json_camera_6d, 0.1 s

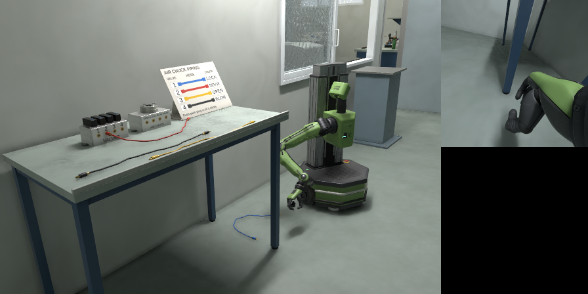R 487 412 2343, 11 99 -5, -91 8 -41, 15, tips 18 26 106, 17 68 107, 6 43 74, -10 40 66. Base. Camera 1343, -4 -95 -32
{"arm": {"position": [0.487, 0.412, 2.343], "rotation": [0.403, -0.087, -0.911, -0.909, 0.076, -0.409], "gripper": 0.015, "thumb": [0.018, 0.026, 0.106], "index": [0.017, 0.068, 0.107], "middle": [0.006, 0.043, 0.074], "ring": [-0.010, 0.040, 0.066]}, "base": [0.000, 0.000, 0.000]}

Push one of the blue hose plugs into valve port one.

{"arm": {"position": [0.488, 0.421, 2.347], "rotation": [0.404, -0.086, -0.911, -0.909, 0.075, -0.410], "gripper": 0.014, "thumb": [0.017, 0.026, 0.106], "index": [0.017, 0.068, 0.107], "middle": [0.006, 0.044, 0.074], "ring": [-0.010, 0.040, 0.066]}, "base": [0.000, 0.000, 0.000]}
